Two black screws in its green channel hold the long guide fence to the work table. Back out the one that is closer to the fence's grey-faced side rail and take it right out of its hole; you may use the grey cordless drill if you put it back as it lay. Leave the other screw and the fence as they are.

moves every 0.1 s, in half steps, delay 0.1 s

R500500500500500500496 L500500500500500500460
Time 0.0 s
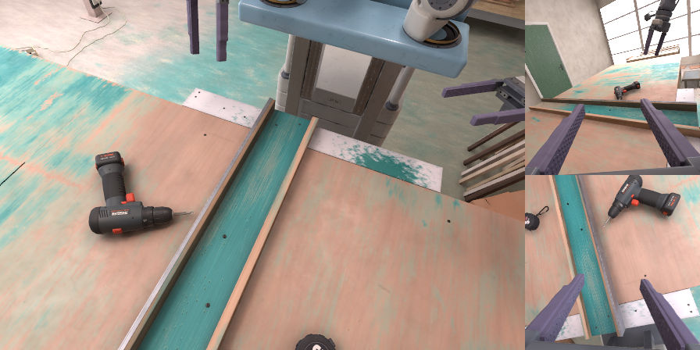C555 R475598389498590457432530566080e514489454 L592595356402507484485517597080e645518376

R490506496498498501500 L488504496503498501460
R477516490497494503500 L467510494509498501460
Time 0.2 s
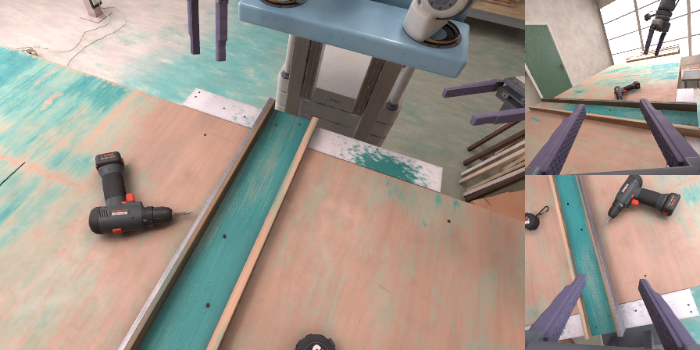C555 R475598389498590456432530566076e514489454 L592595356402507484485517597062e645518376

R456528481496488506500 L441518487516496502460
R439538473495484509500 L417526482522494502462
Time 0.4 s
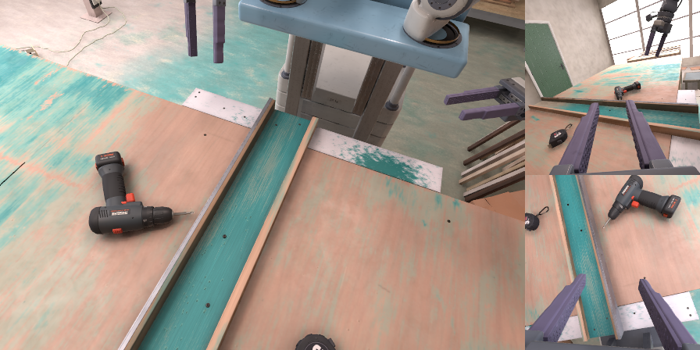C555 R473599388498590456430530565076e512489452 L589596355402507483484514598023e644519375

R427546465493480509500 L398532479529492501500
R418552462491476510500 L387538477533490502500
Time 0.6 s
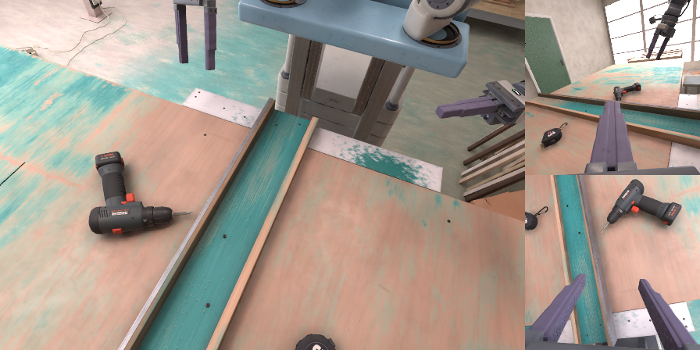C555 R468602385498589454426530561076e507490448 L582598354402507482483508598000e642520371

R412556460490474513500 L380540475536488503500
R412558458488472513500 L377542474538488504500
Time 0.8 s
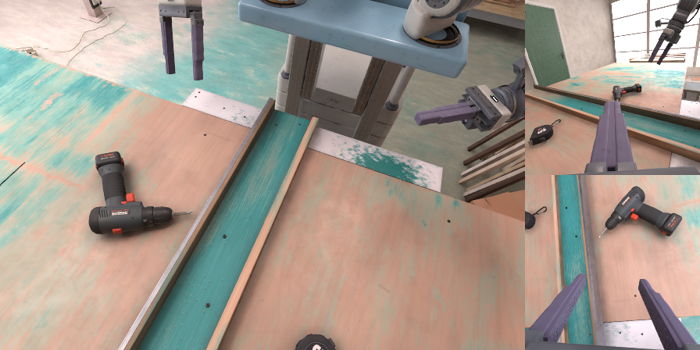C555 R461607382499588452421529555076e499492442 L572601352402509480480498598000e636522365

R413560456487472516500 L377542474540488503500
R413560456487470516500 L377542474540486503500
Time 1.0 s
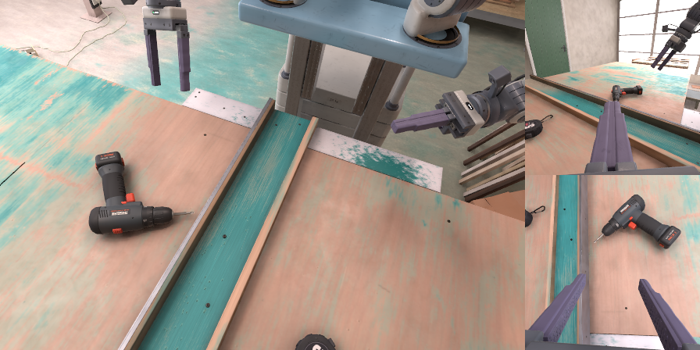C555 R454612378500586449416528547076e490496437 L562605349403510478477487596000e629525359

R414560457487468516500 L377542474542486502500
R415560457487466516500 L377544473543486504500
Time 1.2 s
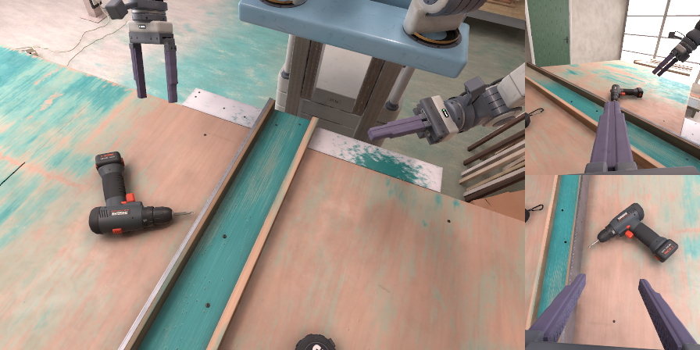C555 R447617375501584446411526539076e481500432 L551608347404512476474476593000e618527353

R417562456485464517500 L377544473545484505500
R418564453484462519500 L377546473547484505500
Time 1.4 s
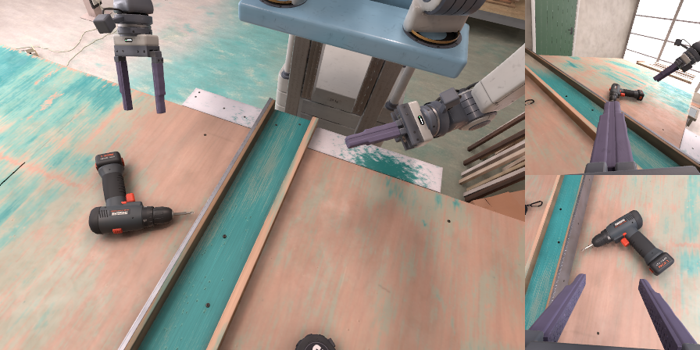C555 R439622371503582443407523529076e473506429 L541612345404514474471464589000e606530349

R421564454482460520500 L378546472552484505500
R427562454482460520500 L381546473554482504500
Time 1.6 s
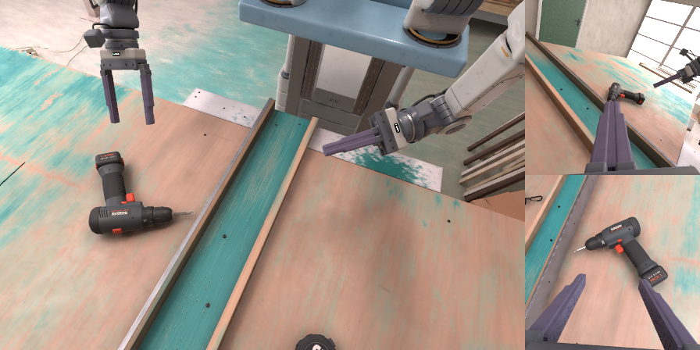C555 R433628367505580440403519517076e465513426 L531616343405517472468452582000e592533348

R435558457482460520500 L385544473554482506500
R445556460482458520500 L391544477554482506500
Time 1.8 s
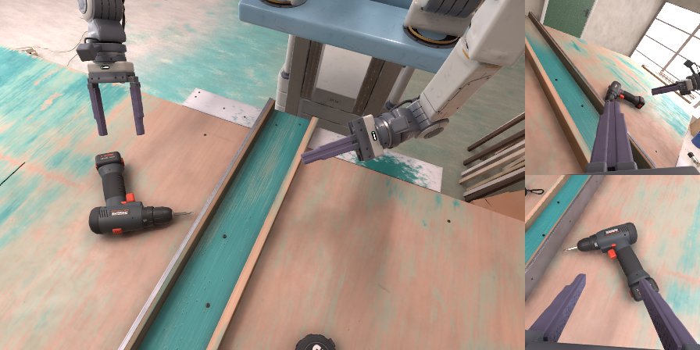C555 R426633363508577437401514504076e459521424 L521620341406520471465440571000e580534350

R454552462482458520500 L400542478556482505500
R462548466483458522500 L407540479556482505500
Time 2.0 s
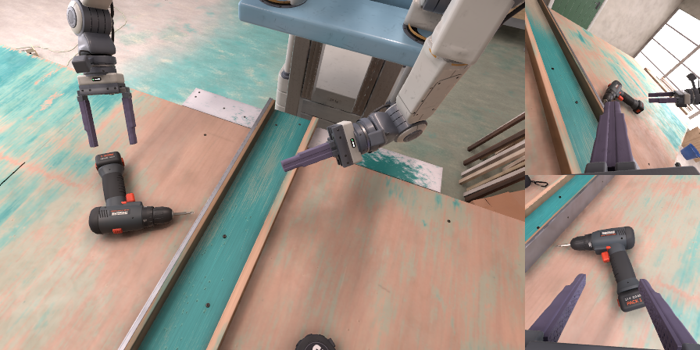C555 R422638360512575434401508492076e453528422 L512624339408523470463429559000e571535353

R472542468484460519500 L417536482556482505500
R482536473486464519500 L427536484556482505500
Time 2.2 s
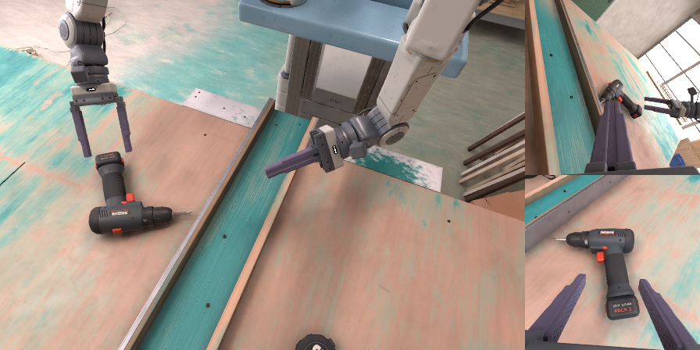C555 R419642357515572432402501479076e449536421 L504627337409527469461419545000e564536356

R491530478488472513500 L436536487556482505500
R497526482491480510500 L443534488555482503500
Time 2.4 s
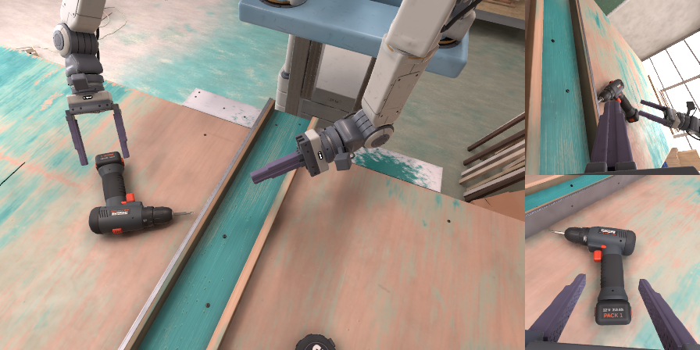C555 R417645355519570432405495469076e447542420 L498630336410530469461413529000e559537358

R498520486 L455530490552484505500
L465524493547486505500
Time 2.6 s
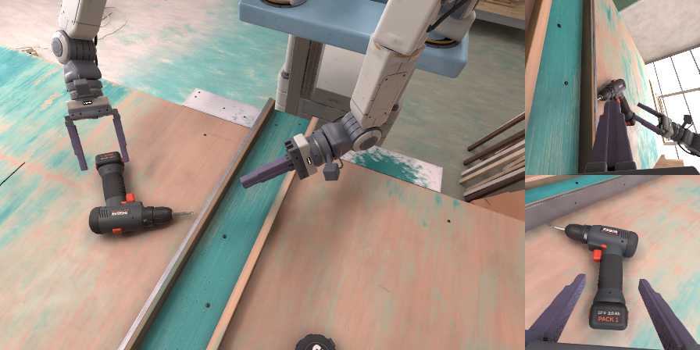C555 R417647353521569431407492464076e446546419 L493633335411534470461409513000e556538360

L474522495538488504500
L480520498529492501500
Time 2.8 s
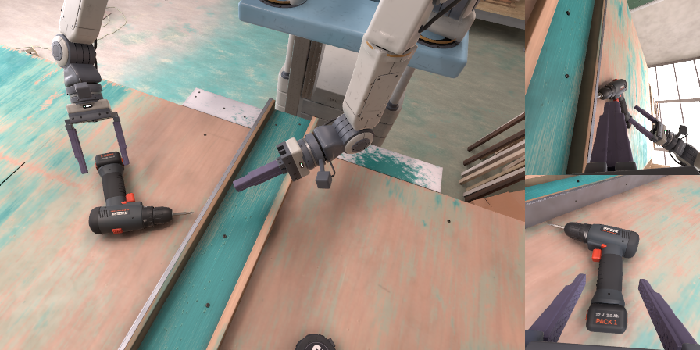C555 R417648353521569431408491463076e445548419 L491635334412537471462407499000e554539361

R500500500 L486516497518494501500
L492510497
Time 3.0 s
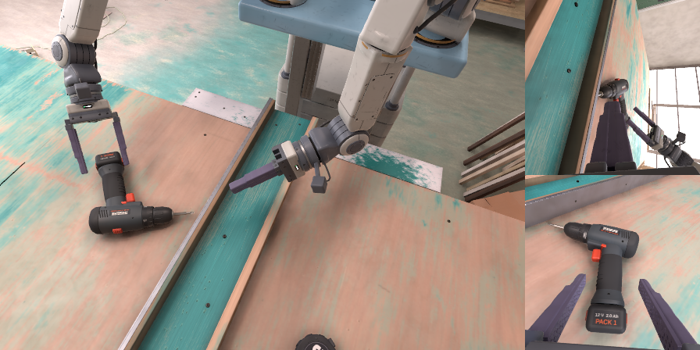C555 R417648353521569431408491463076e445548419 L489637334412538472463408491000e553540361

L497504499
hold
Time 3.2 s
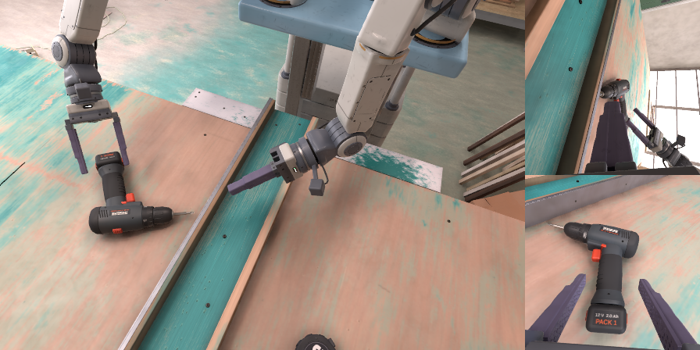C555 R417648353521569431408491463076e445548419 L488638334412539472463408488000e552540361

hold
R505516487
R513532473
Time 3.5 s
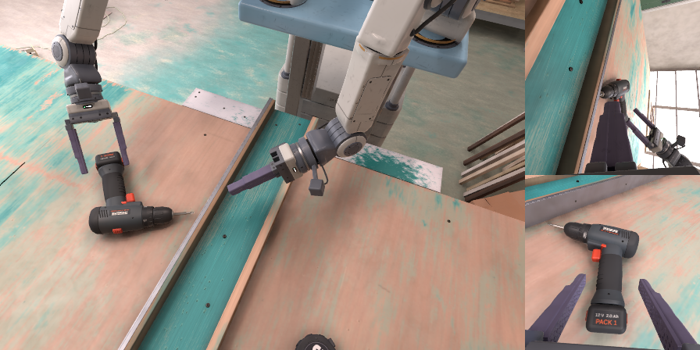C555 R417648353521569431408491463076e445548419 L488638334412539472463408488000e552541361

R519550458
R520556453
